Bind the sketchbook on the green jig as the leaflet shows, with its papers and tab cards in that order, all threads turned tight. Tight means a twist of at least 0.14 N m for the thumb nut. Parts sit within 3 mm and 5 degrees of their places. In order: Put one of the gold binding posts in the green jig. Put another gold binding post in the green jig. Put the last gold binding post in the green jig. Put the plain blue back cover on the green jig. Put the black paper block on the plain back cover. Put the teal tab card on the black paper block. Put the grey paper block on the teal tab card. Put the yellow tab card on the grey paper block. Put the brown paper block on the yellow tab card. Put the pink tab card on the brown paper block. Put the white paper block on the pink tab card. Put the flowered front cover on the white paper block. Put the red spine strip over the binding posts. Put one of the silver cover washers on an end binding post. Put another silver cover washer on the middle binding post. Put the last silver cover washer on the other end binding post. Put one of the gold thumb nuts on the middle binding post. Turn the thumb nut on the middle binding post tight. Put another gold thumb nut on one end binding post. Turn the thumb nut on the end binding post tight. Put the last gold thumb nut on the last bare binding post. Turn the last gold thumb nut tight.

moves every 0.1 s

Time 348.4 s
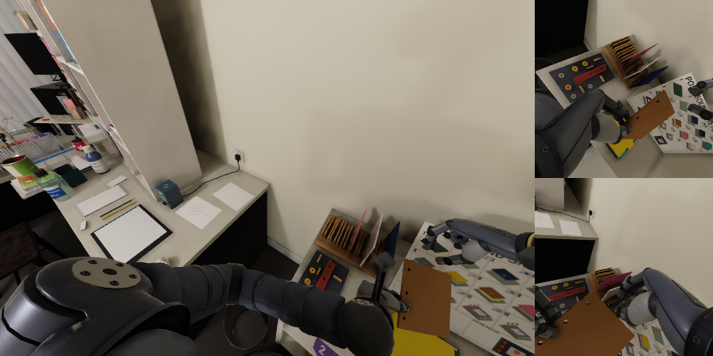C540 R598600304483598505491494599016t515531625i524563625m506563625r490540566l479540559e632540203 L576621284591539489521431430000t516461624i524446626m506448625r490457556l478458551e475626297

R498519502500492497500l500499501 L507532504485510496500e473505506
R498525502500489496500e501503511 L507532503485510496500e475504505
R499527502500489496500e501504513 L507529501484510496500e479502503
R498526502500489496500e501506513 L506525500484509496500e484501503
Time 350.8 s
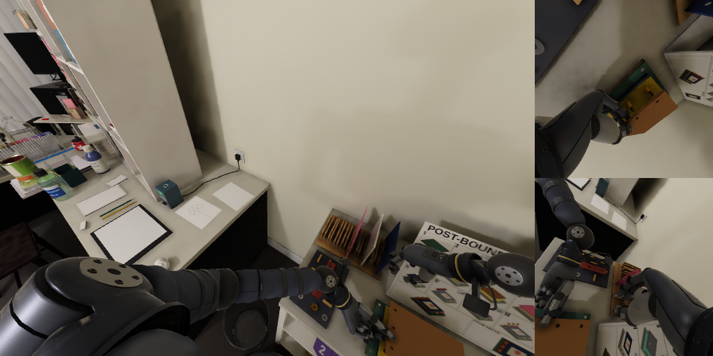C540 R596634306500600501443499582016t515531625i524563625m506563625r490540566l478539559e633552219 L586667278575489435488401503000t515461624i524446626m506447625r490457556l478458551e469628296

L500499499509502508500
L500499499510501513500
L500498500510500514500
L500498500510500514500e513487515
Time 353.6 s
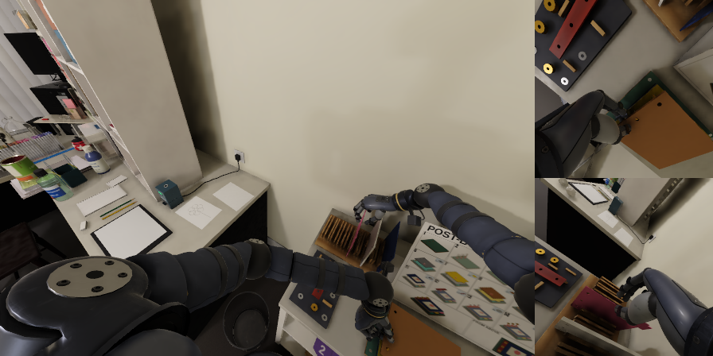C540 R591639357495600504419494558013t515533625i523561626m506561626r490540566l479539559e603572270 L586671278559557443543418462000t514460624i526446626m509445627r490457556l478458551e490613307

hold
L500500499501499500500
L500500499501497500500e501497503
L500500499501495501500t505479491m497513493e502495505
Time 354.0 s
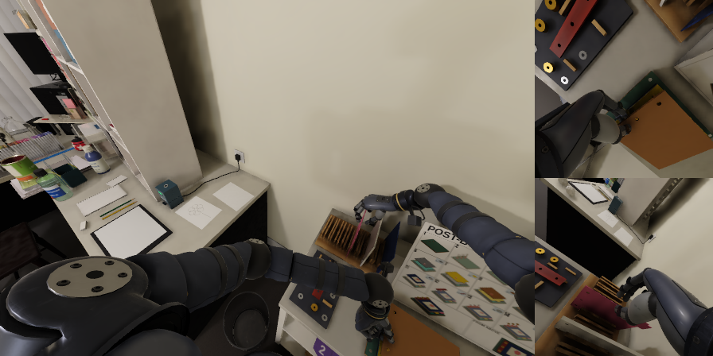C540 R591639357495600504419494558013t515533625i523561626m506561626r490540566l479539559e603572270 L586671278560557444543418463000t514460624i525446626m509445627r490457556l478458551e490613308

L501500499501495501500
L501500498501496500500e501499501
L501500498500496500500e500499501
hold
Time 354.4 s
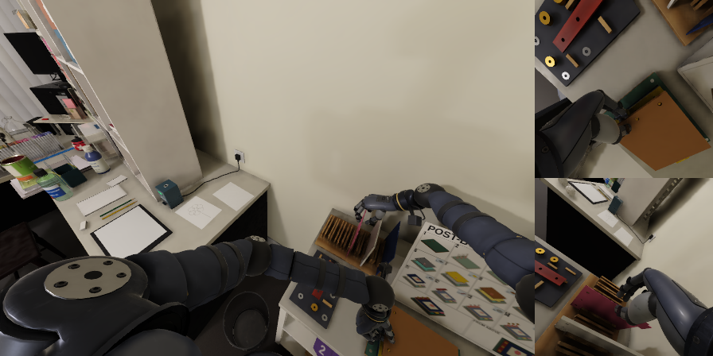C540 R592639357495600504419494558013t515533625i523561626m506561626r490540566l479539559e603572270 L587671277563557448546418465000t515460624i525446626m508445627r490457556l478458551e490612309

hold
R500506500500500501500 L501501500501500499500t504484495i496512495m498510495
R499512500 L501501499502501499500t502495498i499504498m499504498
R499514500 Lt500501500i500499500m500499500
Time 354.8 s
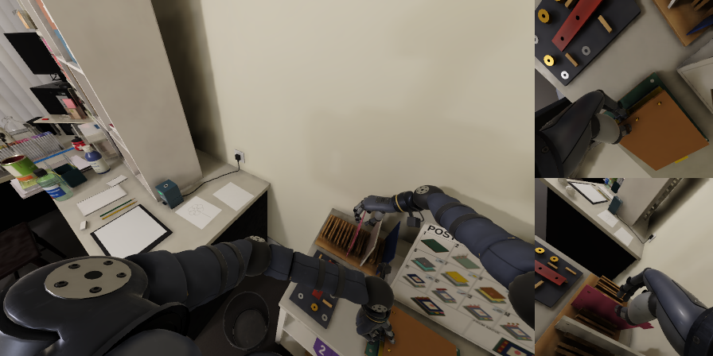C540 R591641357494600504419493558013t515533625i523561626m506561626r490540566l479539559e602574270 L587671277564557449545418465001t515461624i525445626m508445627r490457556l478458551e490612309

R500512500t500505500i500495500m500495500 L500500499502500501500t500502500i500498500m500498500
R500508500t500506500i500494500 L497499501503500503500t499503500i500498500m500497500
Ri500493500m500494500 L494497504504500505500t500504500i500497500m500496500
Rt500505500i500493500m500494500 L493497505504500505500t500510500i499490500m499491499r500502503l501502503
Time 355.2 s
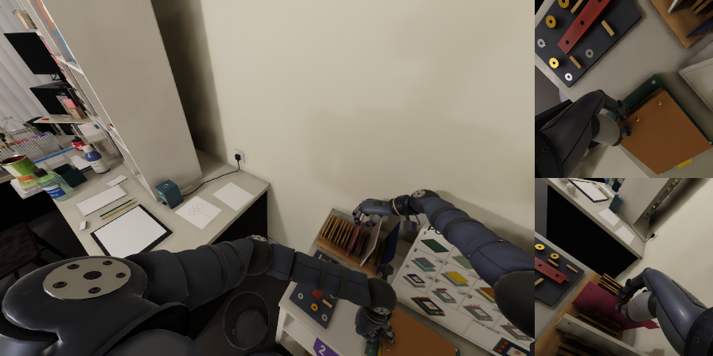C540 R591645357494600504419493558002t515538625i523555626m506556626r490540566l479539559e599576271 L585671278562562451548421462008t515464624i525441626m508441627r490457556l478458551e491611309

Rt500505500m500495500 L493498504504500505500t500507501i499491499m499493499r500501503l500501503
Rt500504499i500497499m500498499 L495500503503500504500i498495499m499496499r500502507l500501504
Rt501511496i499495497m500496497r500501498l500501498 L498501501503500503500i499501499m499500499r500500504l500501502
Rt502518492i498492496m499493495r500500497l501500497 L500503500502500503500t500499500l501502504
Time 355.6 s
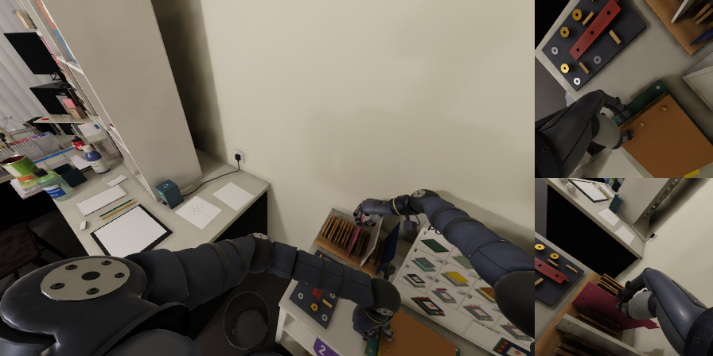C540 R591645357494600504419493558000t515540625i524552626m506553626r490540566l479539559e600576271 L583671279558568454553426458022t515471625i524434626m507435626r490459562l478460555e492609309

Rt502518492i497491496m499492495l501500497 L502503499501500502500r500500502
Rt502518492i497489496m499491495r500500497l501501498 L502504499i500501500l501501503
Rt502518493m500491496r500500497l501500498 L502506500r500500502
Rl500500498 L502507500r500500502l500500502
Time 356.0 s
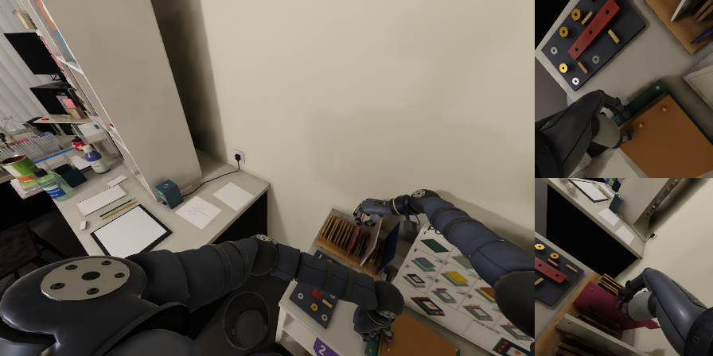C540 R591645357494600504419493558000t515541624i523552626m506552625r490540562l479540556e600576271 L584673279557569455554428457020t514470625i524436625m507436625r490459564l479461558e494609308

Rr500500497l500500498 L503506499
Lt501500499r500501501
Rm499492496r500501497l500501498 L501501499t501500500
hold
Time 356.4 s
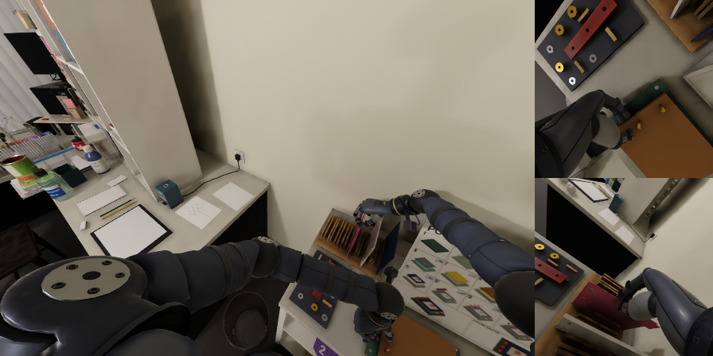C540 R591645357494600504419493558000t515541624i524552626m507552625r490541559l479540553e600576271 L585674279557569455554428457019t515470624i524436625m506436625r490460566l478461560e495610307

hold
R499492500r500501498l500501499 L496495503
R500482500 L491489506501500500500m500499501
R500469500e514480494 L486479511503500499500e486493519
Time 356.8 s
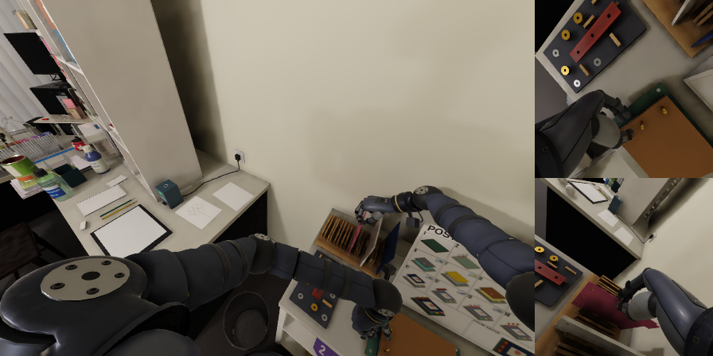C540 R591640357494600504419493558000t515541624i524552626m507552625r490542557l478541552e601574270 L582671281557570456554428456020t515470625i524436625m507436625r490460566l478461560e493609309

R499459499r499501499l500501499e516474493 L481472513506501497500t500499500e481492523
R499450499e516470492 L482466513512503493500t500494499i500502500m500503499l501500499e478498518
R498444498e514468492 L485463511518504490500t500499500m500502500l501500500e478505508
R499440497e511467492 L487460510522505488500e479511501
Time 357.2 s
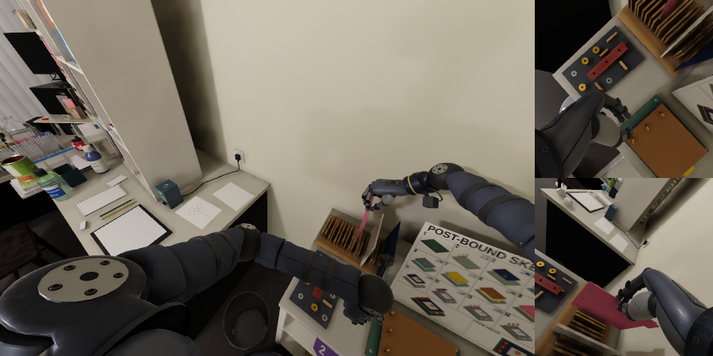C540 R591617357494600504419493558000t515540624i524552626m507552625r490542556l478542551e609561267 L575656287563571468544434439015t515467624i524438625m507437625r490460566l479461559e484609316

R500441495500501501500e511468491 L487458510524505486500e479514497
R503452484499507503500e520472477 L487458511525505486500t500501500e478516494
R507465472497514506500 L487459512525505486500e479515492
R512481462496519508500 L487460511525505486500e480511496
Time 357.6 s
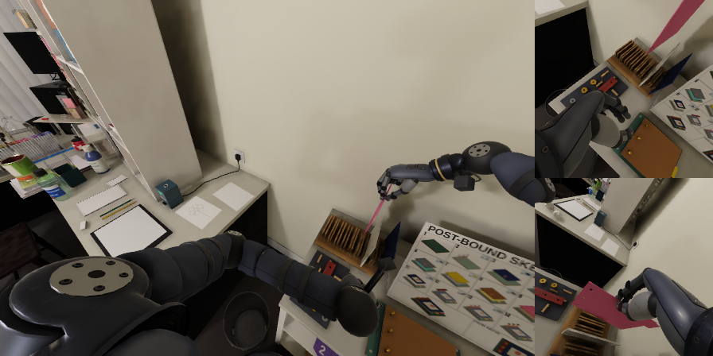C540 R593598348489599503429490569000t515541624i524552626m507552625r490542556l478542551e618549256 L570637293575564488526454415016t515469624i523438625m507437626r490460566l479461560e475615314

R514494456496522509500 L487459510525505486500e480507500
R513501454496523509500 L487459511525505487500e479505500
R510502454495523509500 L486461512524505487500e476507497
R507501452495523509500 L487466511522504488500e476507497
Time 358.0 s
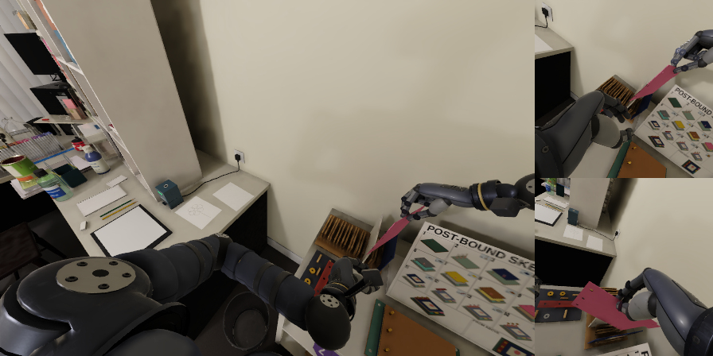C540 R598598328477597502459488590000t515541624i524552626m507552625r490542556l478542551e629545232 L564619299586550502512484402016t515469624i523438625m507437626r490460566l479461560e464617314

R504501449495523509500 L490472508518503490500
R502501450496521508500 L494480505513503493500
R501502454496519508500 L497488503508502495500
R500501467497514506500 L499495502
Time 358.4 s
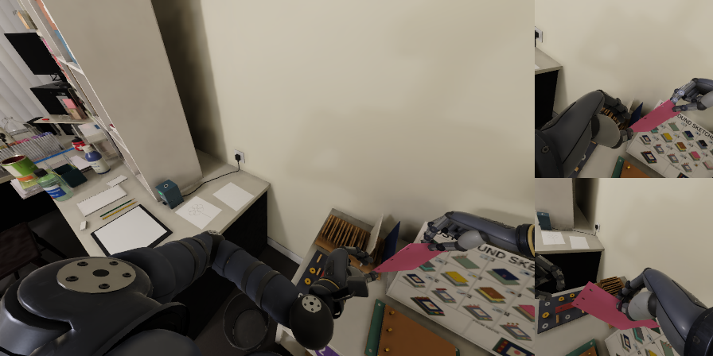C540 R599599310468594506487489599000t515541624i524552626m507552625r490542556l478542551e633543206 L561611301591541507508499400016t515469624i523438625m507437626r490460566l479461560e459617316

R499500481498508504500
R499500492498503502500
R499501498
hold
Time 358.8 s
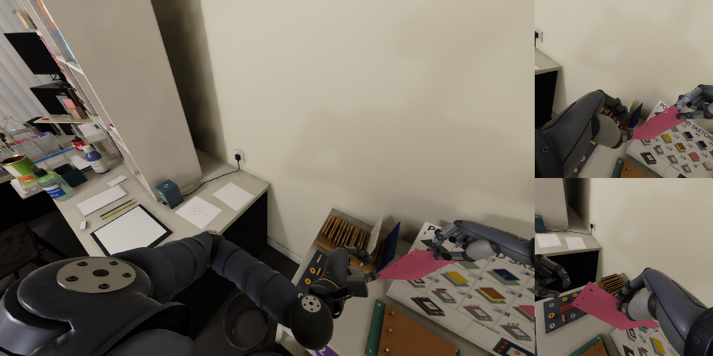C540 R598599304465593506495491599000t515541624i524552626m507552625r490542556l478542551e633544200 L561611301591541507508499400016t515469624i523438625m507437626r490460566l479461560e459617316

hold
Rt503519492i498491496r500501500 L506503499501499500500
R500499500 L514506499
L520509500501499501500e518501496
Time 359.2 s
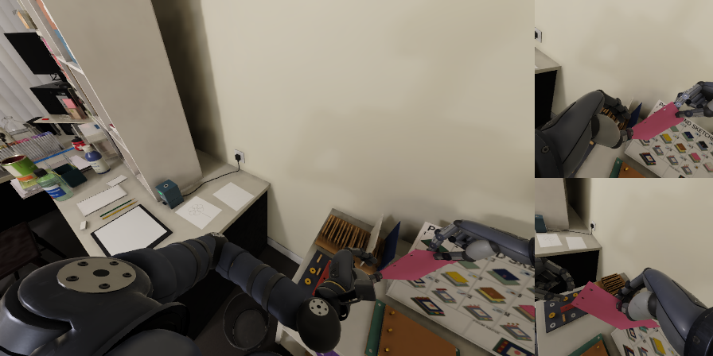C540 R598599304465593506494491599000t515541624i524552625m507552625r490543556l478542551e633544200 L565612301591541508509500400016t515469624i523438625m507437626r490460566l479461560e461617315

L522509501501498501500e519500496
L519508501e515501495
L513506501e510501497
L506503500
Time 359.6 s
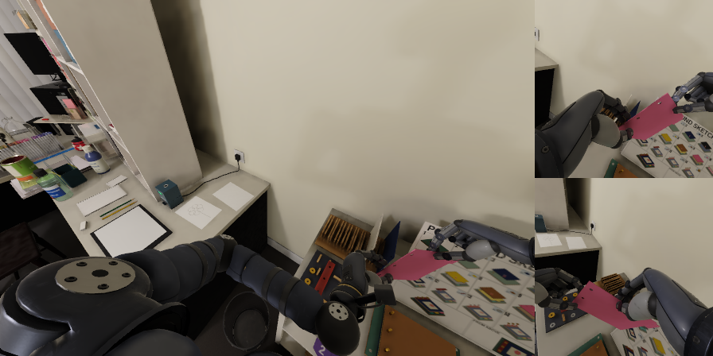C540 R598599304465593506494491599000t515541624i524552625m507552625r490543556l478542551e633544200 L573616301590541510511501401016t515469624i523438625m507437626r490460566l479461560e468617313

hold
L500500500
Lt500496500i500504500m500505500
Lt500495500i500505500m500506500
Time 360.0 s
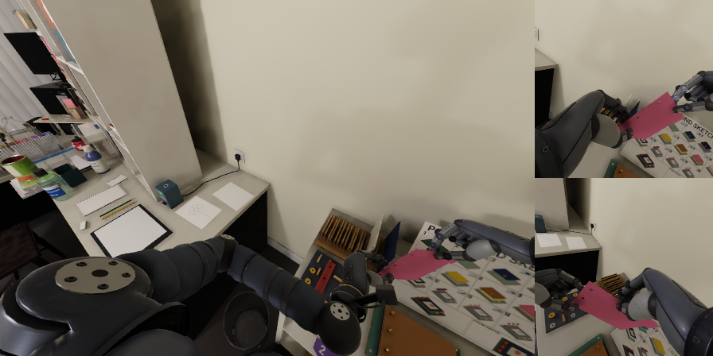C540 R598598304465593506494491599000t515541624i524552625m507552625r490543556l478542551e633544200 L573616301590541510511501401013t515467624i524440625m507440626r490460566l479461560e468617313

Lt500495500i500505500m500506500
Lt500495500i500505500m500506499
Lt500495500i500505500m500506500
Lt500495500i500505500m500505500
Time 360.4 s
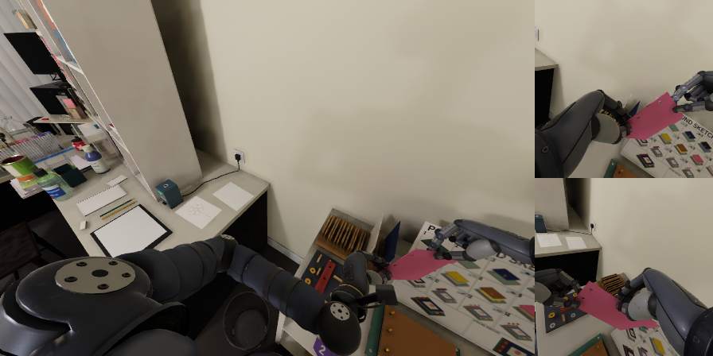C540 R598598304465593506494491599000t515541624i524552625m507552625r490543556l478542551e633544200 L573616301590541510511501401000t515462625i524446626m507447626r490460566l479461560e468618313

Lt500495500i500505500
Lt500495498i500502499m499502498
Lt501488495i499505497m499505496r500500498l500499498
Lt502482492i498507496m499509495r500500497l501500497
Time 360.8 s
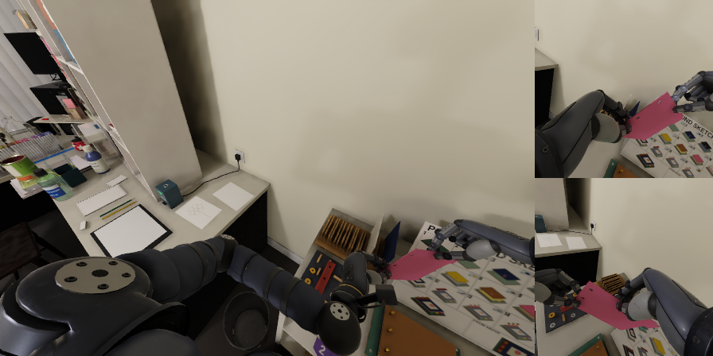C540 R598599304465593506494491599000t515541624i524552625m507552625r490543556l478542551e633544200 L573616301590541510511501401000t515460624i524447625m506448625r490460565l479461559e468618313

Lt502482492i498508496l501500497
Lt502483493r500500497l501500497
L500500498498499499500m499509495r500500497
Rt503514495i498493498m499494497 L500499495495498499500l500500498
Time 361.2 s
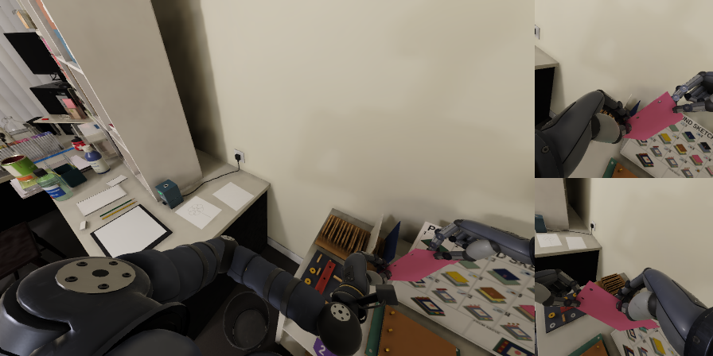C540 R598599304465593506494491599000t516541624i524552626m507552625r490543556l478542551e633544200 L573616301591541510512499401000t515459624i524448625m506448625r490460561l479461555e468618313

Rt501505498i499498499m500498499 L501499492491497498500r500500497l500500498
Rt500499500i500501500m500501500 L501499490489496497500
Rt500498500i500502500m500502500 L501499490489495497500i497508497r500499497l500499498
Rt500497500i500503500m500503500 L501500489489495497500
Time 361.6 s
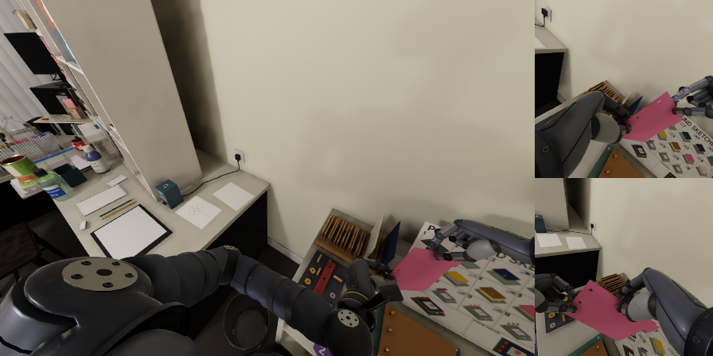C540 R598598304465593506494491599001t516539624i525554626m507554626r490543556l478542551e633544200 L574615297592539510518483403000t515459624i524447625m506448625r490460558l479460553e471621307

Rt500496500i500504500m500504500 L499508486487495497500
Rt500492500i500509499m500508500r500498503l501498503 L498516483485496498500m499508496r500499499l500499499e496517470
Rt500494500i500507500r500498506l500499503 L501521487484500500500e491515475
Rr500499504l500499504 L505523494483505501500
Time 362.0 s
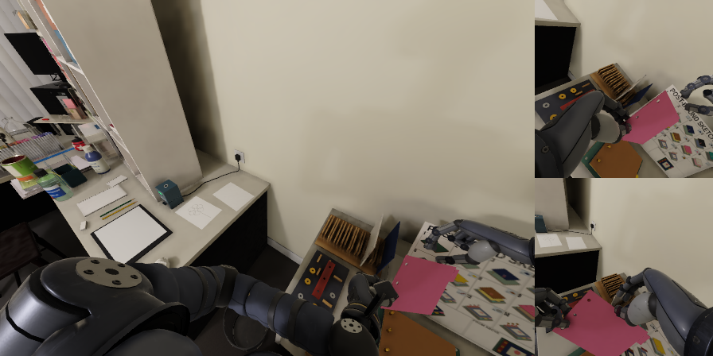C540 R598599304465593506494491599015t516532624i524562625m507562626r490541560l478541554e633544200 L574623291592539503520461410000t515459624i523447625m506449625r490459557l478459552e470628297

Ri499501500r500500503l500499502 L506523498483507501500r500499499l500499499
Rr500500502l501497504 L507523499484507501500
Rl501498503 L507523499484507501500
R500501500t499500500r500500502l501499503 L507522498483507501500e493499505
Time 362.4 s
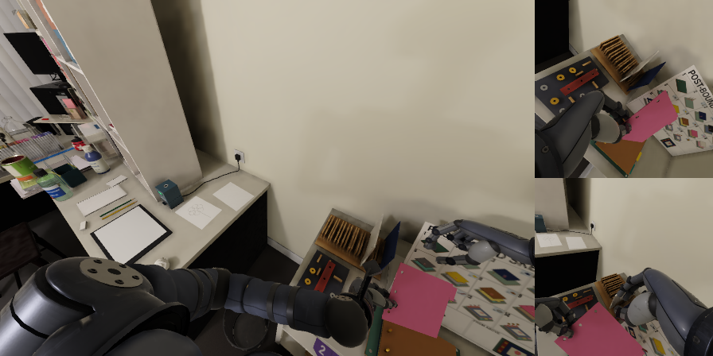C540 R598599304465593506494491599016t516531624i523562625m507563626r490541563l479538557e633544200 L577633289591539483511439422000t515459624i523447625m506449625r490458556l478458551e466629296

R499505500500498498500r500500502 L506520497483507501500
R498511500500495496500r500500502 L506518497483506501500
R498519501501492494500r500500502l500501501e501501508 L506516495483506501500
R498524502501490493500e501501512 L505515494483505501500
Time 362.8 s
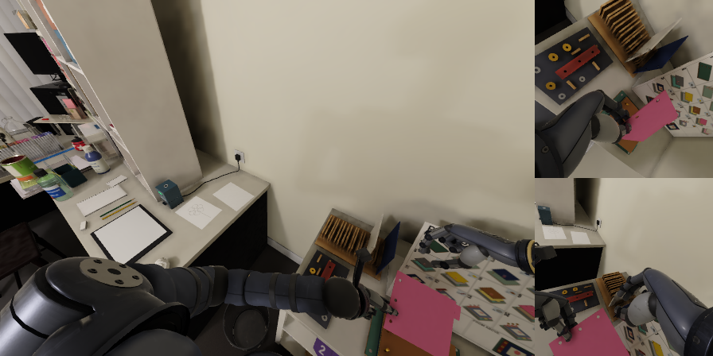C540 R598604304470595504487491599016t515531624i523562625m507563626r490541565l479539559e633545202 L580640287588534467506423437000t515459624i523447625m506449625r490458556l478458551e464629297

R497526502500489492500r500499501e501503515 L505515494483505502500
R496527502500488492500e501505515 L505515493483505502500e501496509
R497526502501488492500e501505514 L506513494483505501500t501483493r499499499e502495510
R497526502501489492500e500505514 L505515494482505501500e502497505
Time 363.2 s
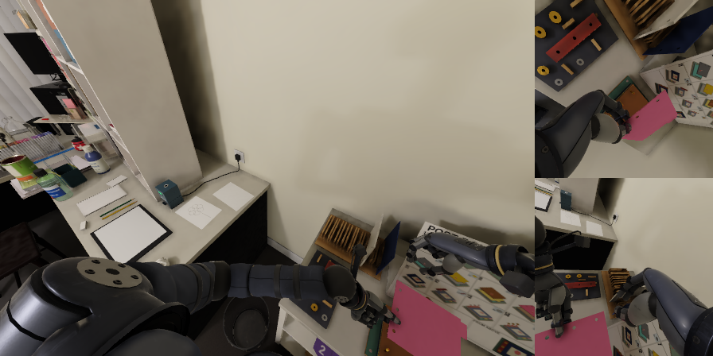C540 R597615305481598501469493595016t515531624i523562625m507563626r490540566l479539559e633546209 L582646283585526453505409459000t515459624i523447625m506449625r490458556l478458551e465627300

R497527501501489492500e500506515 L505515493482505501500
R497527501501488492500 L505515493483505501500
R497527501501488492500 L505516493483505501500
R498525501501489492500 L505518493484505501500
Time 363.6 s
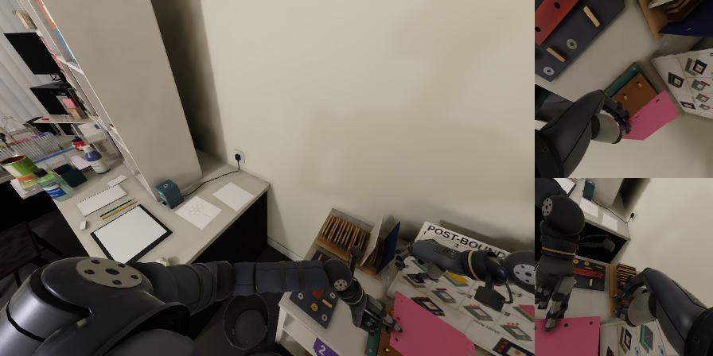C540 R597628306493600500452497588016t515531624i523562625m507563626r490540566l479539559e633550216 L585653280581513442504401484000t515459624i523447625m506449625r490457556l478458551e467627299

R498520501501492493500 L504524495488503501500
R498514501500494495500 L502529497493502501500
R498507500 L500526498497501500500
L499519500
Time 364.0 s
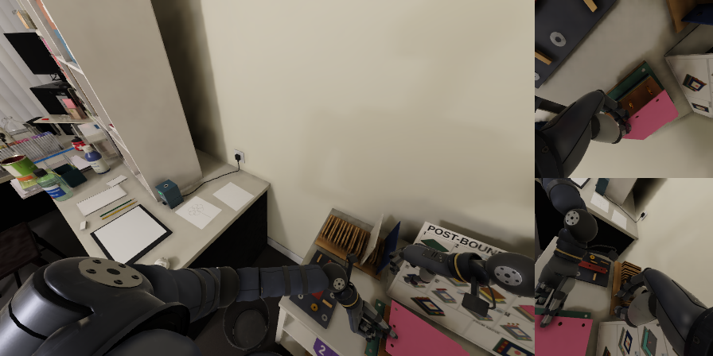C540 R596634306500600500444501583016t515531624i523562625m507563626r490540566l479539559e633552220 L586665278578505438504400497000t515459624i523447625m506449625r490457556l478458551e469628296

L499511500
R500500500
Lt500484493i498509496
hold
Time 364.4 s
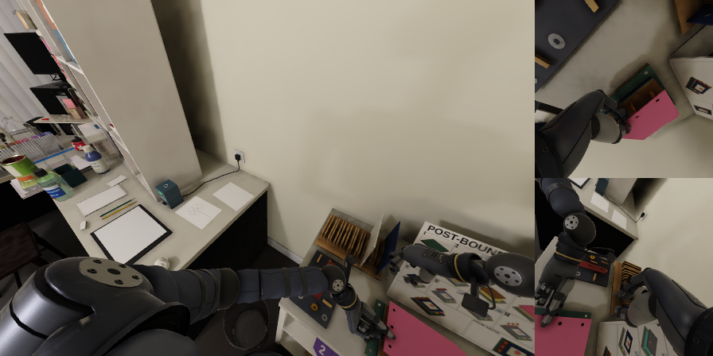C540 R596634306500600500444501583016t515531624i523562625m507563626r490540566l479539559e633552220 L586666278578506438504400496000t514459624i523447625m506449625r490457556l478458551e470628295

hold
L500500499502500499500
L501501498504499498500
L501502498506499499500
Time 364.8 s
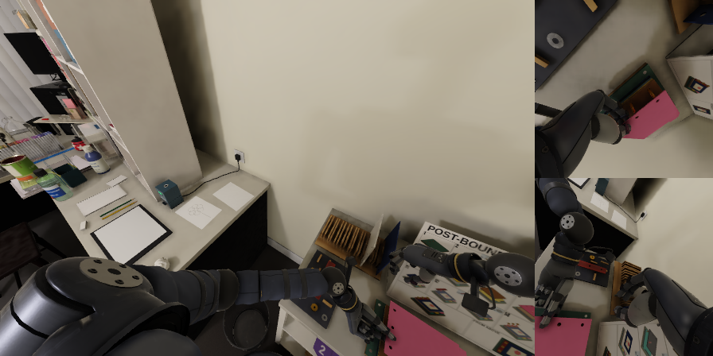C540 R596634306500600500444500583016t515531624i523562625m507563626r490540566l479539559e633552220 L586667278579506439503400493000t514460624i523448625m506449625r490457556l478458551e469629295

L500501498507499501500
L500500498508500506500
L501500499509500511500e512493509
L501499500509500513500
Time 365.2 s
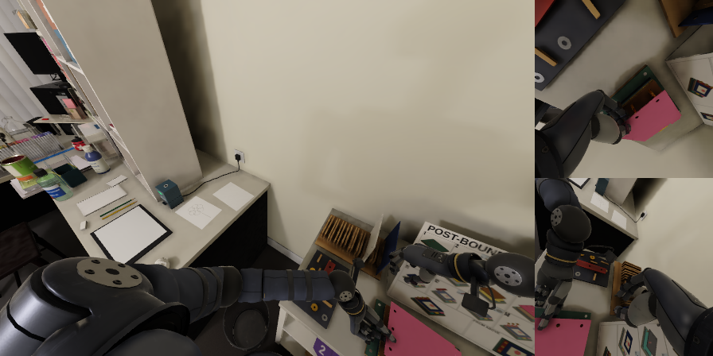C540 R596634306500600500444500583016t515531624i523562625m507563626r490540566l479539559e633552220 L586668277577523441514403480000t514460624i523448625m506449625r490457556l478458551e471627296

L501499500509500512500
L500499500507500509500
L500499500504500506500
L500500500502500503500
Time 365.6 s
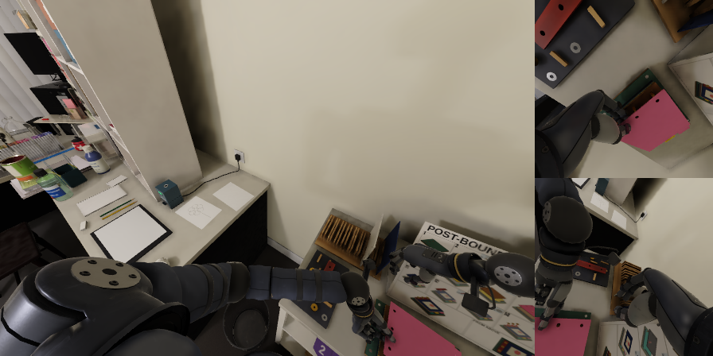C540 R596634306500600500444500583016t515531624i523562625m507563626r490540566l479539559e633552220 L586668278574538444525408471000t514459623i523447625m506448625r490457556l478458551e477625298

hold
hold
R501500506502498499500t500502500i500499500m500498499 L500501499
R502500513503496498500t501507498i500497499m499496498r500500499l500500499 L500502499500500501500
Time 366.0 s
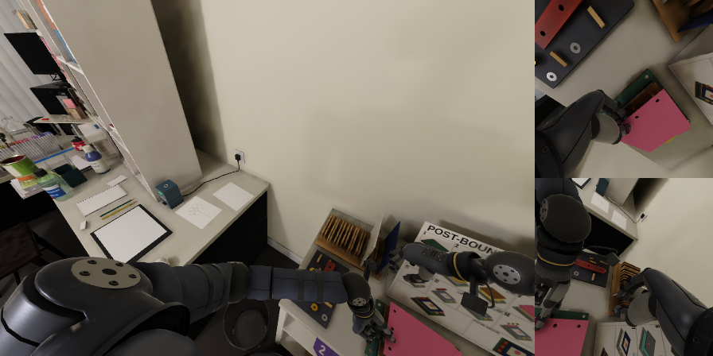C540 R597634308501600502442500581015t515532624i523562625m507562625r490540566l479539559e633552220 L586668277573538444526408471000t514459623i523447625m506448625r490457556l478458551e477625298

R504500525505493497500t500502500i500499500m500498500r500500501l501500500 L500503499501500502500
R506501535507490496500t501506498i500497499m500497499r500500499l500500499e496509524 L501504500502500502500
R507502540508488495500t501508498i499496499m500496499r500500497l500500497e493512529 L501504500503500504500
R508501542508488495500t500498501i500500501m500501501r500500501l500500501 L500502500504500506500
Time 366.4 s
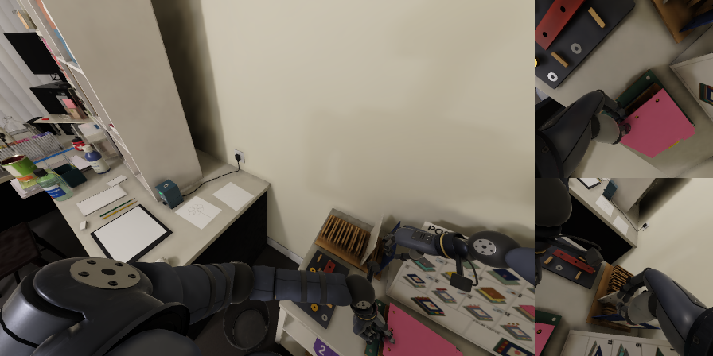C540 R599635324506599512430496571003t516540622i523558624m506557624r490540564l478539557e631556230 L586670277571544445530410468000t514459623i523447625m506448625r490457556l478458551e479624298

R508501542509488495500r500500501 L500501499505500508500e514490507
R508501541509488495500t499493502i501503501m500503501l500500502 L501500499507500509500e518485511
R507505540508490496500 L501500500506500508500e516486510
R507508537506492496500 L500501500504500506500
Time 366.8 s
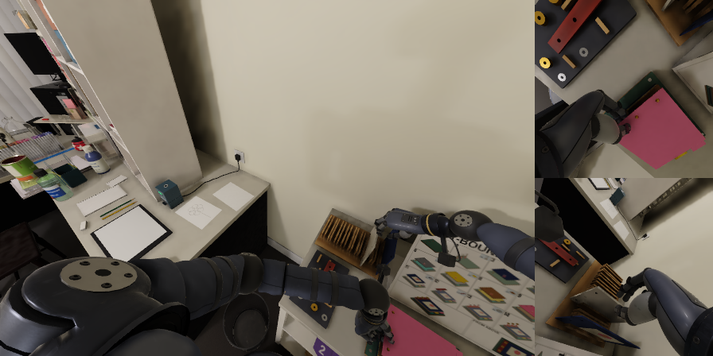C540 R603636342509596525419493558012t515533624i524561626m506560625r490540566l478539559e625565242 L586671277566556450540417461000t514459623i523447625m506448625r490457556l478458551e485620301

R505509527
R502507515501499499500
R500504506 Lt501485495i499510496m500509495
hold
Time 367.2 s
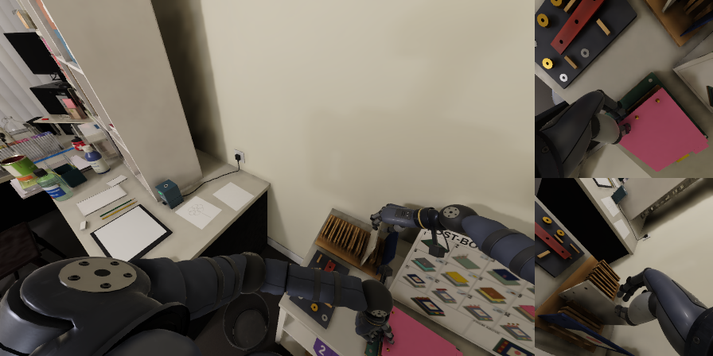C540 R604639348510596526417493556013t515533624i524561625m506561625r490540566l478539559e621570250 L586671277565557450542418460000t514459623i523447625m506448625r490457556l478458551e487619301

hold
hold
R501506500 L501499500498498502500t500488496i498507497m499507496e504495504
R501512499 L501499499496496503500t500496499i499503499m499503499
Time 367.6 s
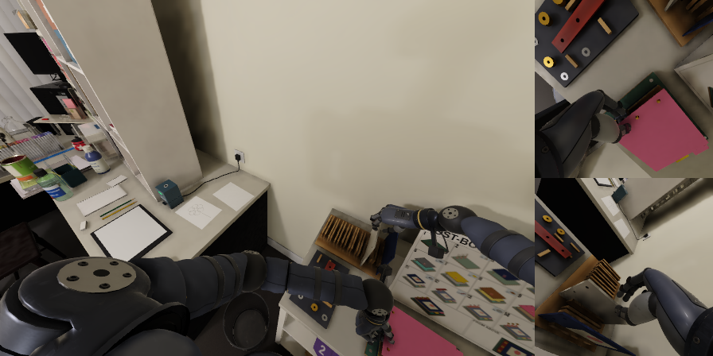C540 R604641348510596527418493556013t515533624i524561625m506561625r490540566l478539559e621570250 L587671277565557450544418463000t515459624i524446625m507447626r490457556l478458551e487618302

R501515499 L501498499498497503500t500501500i500499500m500499500e506493505
R501514500t500504500i500495500m500496500 L500498500500499503500t500502500i500498500m500498500
R500508500t500505500m500495500 L497497503502500503500t500504500i500497500m500497499e505491509
R499503500t500505500i500494500m500495500 L493497505504500504500t500505500i500496500m500497499e504490511
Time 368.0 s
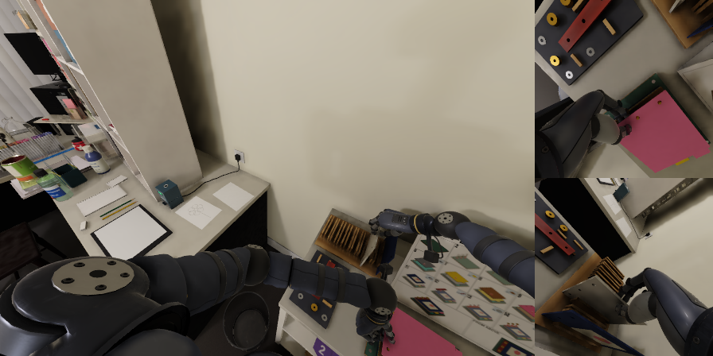C540 R604646348510596527418493556005t515536624i524557626m506557625r490540566l478539559e619574250 L586670278563561452548421463003t515462624i524443625m507444626r490457556l478458551e489615304

Rt500505500i500494500m500495500 L493497506504500505500t500510500i500492500m500490499r500502504l501502504e505490510
Rt500504500i500494500m500495500 L494498504504500505500t500507500m500492500r500501504l500501503e506491507
Rt500501499i499498499m500499499 L496499502503500504500m499495500r500502507l501502506e506494504
Rt501509497i498496498m500497498r500500499l501500499 L499501501502501504500
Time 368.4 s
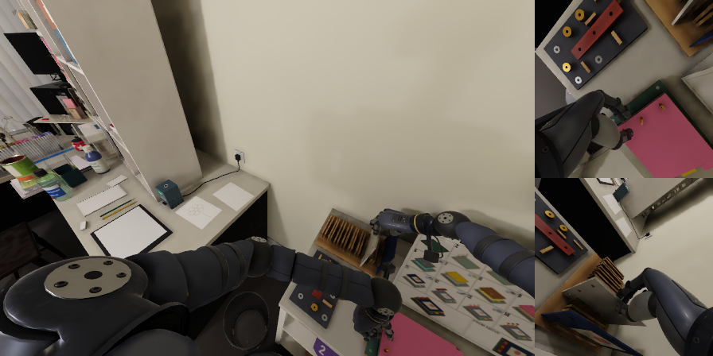C540 R604645348510596527418493556002t515537625i524554626m507554625r490540566l478539559e620574250 L583670280559567455554426459019t514470624i524436625m507436625r490459561l478460556e491611308

Rt502516493i498494496m499495496r500500497l501500497 L501506499502501503500r500500504l500500503
Rt502520492i498491496m499493496 L502509499r500500502l500500502
Rt502518493m499492496r500500497 L501509499501500501500i499500500r500500502
Ri498490496r500500497l501500498 L501507499
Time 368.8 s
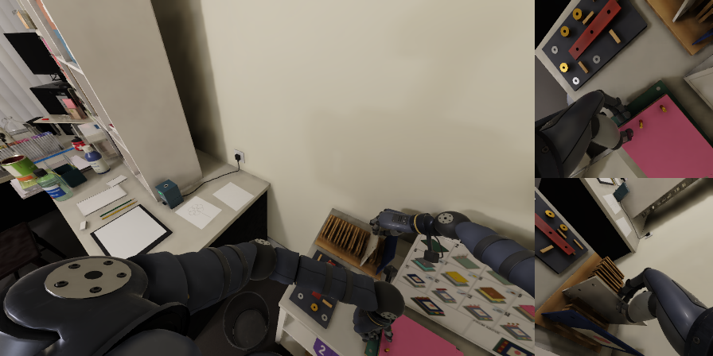C540 R604645348510596527418493556000t515539624i524554625m506554625r490540562l479539556e619574250 L584673279557570456555428457019t515470624i524436625m506436625r490459565l478461558e493611306

Rl501501498 L502505499r500500502l501500501
Rr500500497l500501498 L503504500
Rr500500497l500500498
hold
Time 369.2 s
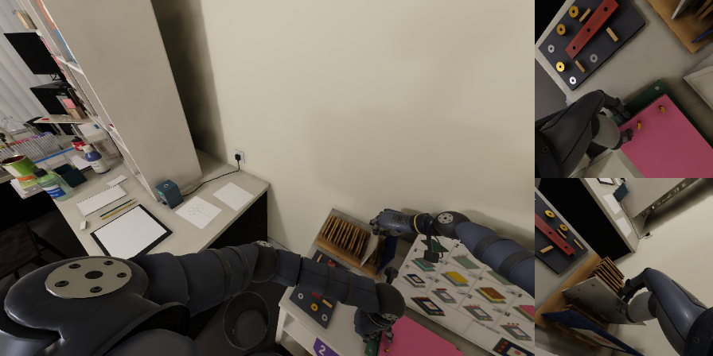C540 R604645348510596527418493556000t515539624i524554625m506554625r490540559l479540553e619574250 L585674279557570456555428457019t515470624i523436625m506437625r490459566l479461559e495612305

Rr500501498l500501498
hold
R500498500 L499499500
R500492500r500501499l500501499 L495494503
R500482500 L490487507
R499470499e507479497 L485476512504501498500
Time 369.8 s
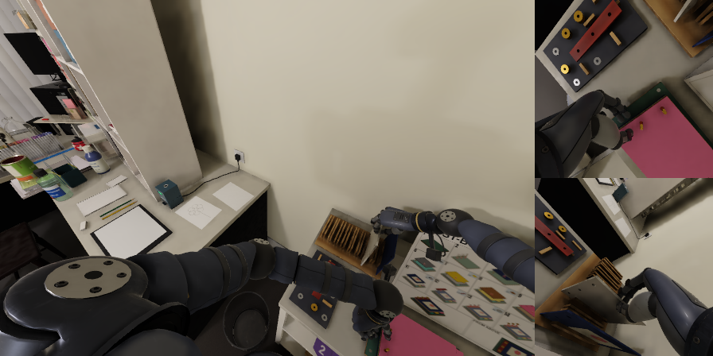C540 R604643348510596527418493556000t515539624i524554625m506554625r490541557l478542552e620572250 L583673280557570456555428457019t515470624i523436625m506436625r490459566l479461559e492611307

R498459499r499501499l500500499 L481467515509502496500t500501500
R499449499 L481459514515505492500t501496499i500503499m500502499r500500499
R498443498e507469494 L484455512522507490500t500499500i500502500m500501500r500501500e481500511
R499440497e505467494 L486453511526507488500t501495499i500503499m500502499r500500499e482509501
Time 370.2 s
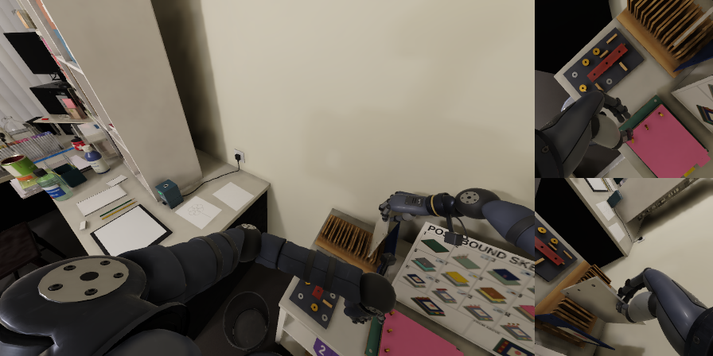C540 R604624348510596527418493556000t515539624i524554625m506554625r490542556l478542551e624559247 L576657287561572466546433442017t515469624i523437625m506437625r490459566l479461559e484609315

R499442495500501500500e504469492 L486451511527507487500t501490497i499505498m500505498r500500497l500500498e484505503
R499451487498507503500e507472484 L485451513527508487500t500501501i500500501m500500501r500500501l500500501e487494512
R499464479497513505500e510474474 L485451514528508488500t500499500i500500501m500501500r500500501l500501500e487494512
R501481471496519507500 L486452513528508488500t500496499i500502500m500502500r500500498l500500498e485498508
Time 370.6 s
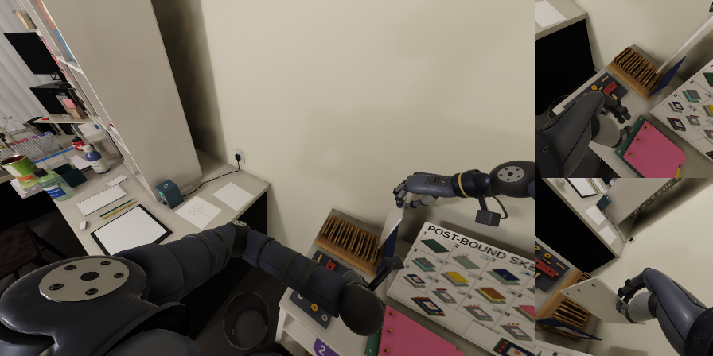C540 R604600342510597524424492565000t515539624i524554625m506554625r490542556l478542551e627546239 L569633294573568490525460412011t515465623i523439625m506439625r490460566l478461559e477609319

R501494465495522508500 L486453512527508487500t500503501i501499500m500499501r500500501l501500500e482502505
R500500463495523509500 L487457511525507488500m500498501r500500501e480505503
R498500463495523509500 L489464510521506490500l500500502e482505501
R495500461495523509500 L492475508515504493500l500500501e487501502
